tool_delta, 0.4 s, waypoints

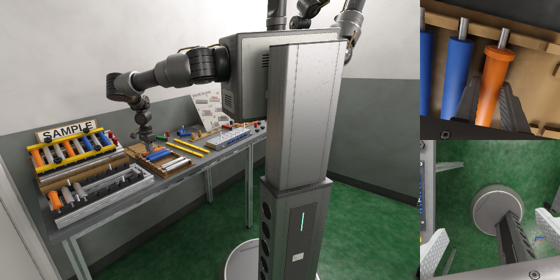R 430 103 1118, 0 100 0, 92 0 -40, 110. L -378 493 1087, 0 100 1, -69 -1 73, 24. Base. Camera 525, -3 38 93, 100 7 0

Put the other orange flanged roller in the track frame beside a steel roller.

R500500500 L514495435501500507490 B500500500
